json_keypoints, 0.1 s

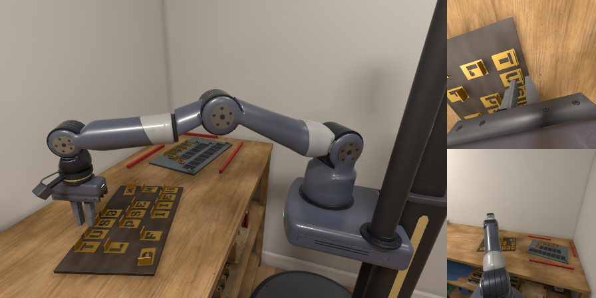R 653 360 54, 5 2 -100, 96 29 5, 17. Base. Camera 161 730 468, 29 -88 -39, -95 -32 1
{"arm": {"points": [647.7, 358.4, 173.7, 635.8, 354.8, 52.9, 671.0, 365.6, 54.7]}, "base": [0.0, 0.0, 0.000]}

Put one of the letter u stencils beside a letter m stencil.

{"arm": {"points": [647.2, 358.1, 171.4, 635.4, 354.6, 50.6, 670.5, 365.3, 52.5]}, "base": [-0.1, 0.1, 0.000]}
